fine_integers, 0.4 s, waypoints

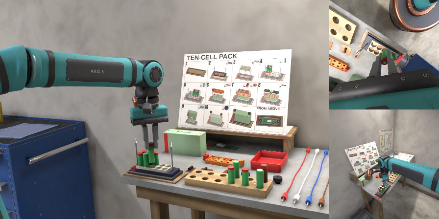R 467 168 107, 0 0 -100, -99 14 0, 17. Base. Camera 140 -806 412, 36 91 -19, 92 -38 -7
46737,16763,10715,20630,-23666,-38,1686,0,0,0

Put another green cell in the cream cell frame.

46756,16722,10086,20646,-23680,-37,1016,20,-10,-2
